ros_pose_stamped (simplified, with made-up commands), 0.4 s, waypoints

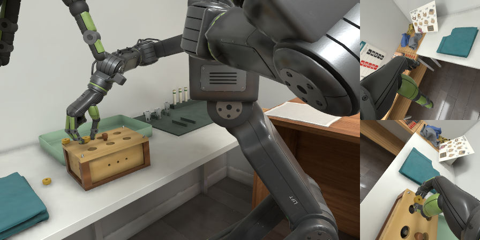R 409 132 912, -1 0 -100, 64 77 0, 17, tips 15 32 124, 23 64 125, 6 63 124, -10 43 56, -22 42 51. L 203 481 1174, -1 0 -100, -94 -34 1, 96, tips 15 12 123, 21 -106 124, 4 -106 125, -13 -107 122, -28 -104 102. Base. Camera -26 768 1192, 22 -92 -31, -97 -22 -3
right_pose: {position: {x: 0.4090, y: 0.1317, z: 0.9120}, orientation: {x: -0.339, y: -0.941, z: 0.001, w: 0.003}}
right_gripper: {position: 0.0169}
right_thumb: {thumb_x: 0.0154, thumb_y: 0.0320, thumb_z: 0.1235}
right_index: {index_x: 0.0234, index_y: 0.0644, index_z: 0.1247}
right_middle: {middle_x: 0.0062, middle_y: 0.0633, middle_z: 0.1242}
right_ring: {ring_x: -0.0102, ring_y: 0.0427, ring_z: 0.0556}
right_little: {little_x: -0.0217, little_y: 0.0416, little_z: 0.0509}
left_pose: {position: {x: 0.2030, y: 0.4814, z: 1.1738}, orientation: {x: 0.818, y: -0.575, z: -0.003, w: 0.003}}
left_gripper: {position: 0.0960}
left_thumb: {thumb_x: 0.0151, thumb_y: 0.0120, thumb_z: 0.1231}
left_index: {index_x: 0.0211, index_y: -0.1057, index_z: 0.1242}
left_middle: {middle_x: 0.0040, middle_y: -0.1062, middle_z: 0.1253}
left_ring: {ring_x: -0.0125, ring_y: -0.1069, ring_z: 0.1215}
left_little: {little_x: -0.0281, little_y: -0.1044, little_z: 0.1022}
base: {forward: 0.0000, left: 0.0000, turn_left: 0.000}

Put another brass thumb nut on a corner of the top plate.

right_pose: {position: {x: 0.4055, y: 0.1686, z: 0.8959}, orientation: {x: -0.286, y: -0.958, z: -0.002, w: 0.004}}
right_gripper: {position: 0.0019}
right_thumb: {thumb_x: 0.0166, thumb_y: 0.0457, thumb_z: 0.1190}
right_index: {index_x: 0.0223, index_y: 0.0575, index_z: 0.1226}
right_middle: {middle_x: 0.0060, middle_y: 0.0557, middle_z: 0.1209}
right_ring: {ring_x: -0.0104, ring_y: 0.0430, ring_z: 0.0552}
right_little: {little_x: -0.0213, little_y: 0.0416, little_z: 0.0509}
left_pose: {position: {x: 0.2027, y: 0.4814, z: 1.1740}, orientation: {x: 0.818, y: -0.575, z: -0.002, w: 0.003}}
base: {forward: -0.0001, left: 0.0000, turn_left: 0.000}
